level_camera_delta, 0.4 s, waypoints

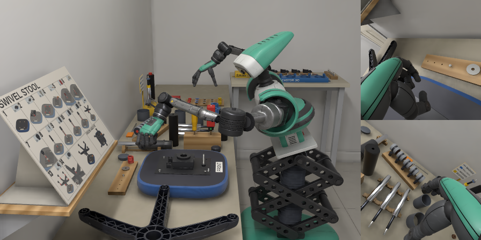R 128 494 2062, 0 100 0, -99 0 10, 96, tips 15 -12 123, 21 106 124, 4 106 125, -13 107 122, -28 104 102. L -152 632 1496, -3 100 0, 69 2 72, 11, tips 18 -29 106, 18 -65 107, 6 -43 74, -10 -40 66, -22 -39 60. Base. Camera 777, -1 32 95, 100 2 0

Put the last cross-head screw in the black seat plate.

R501499499500500500500 L501500499500500500501t500501500i500500500m500500499r500500499l500500500 B510494500
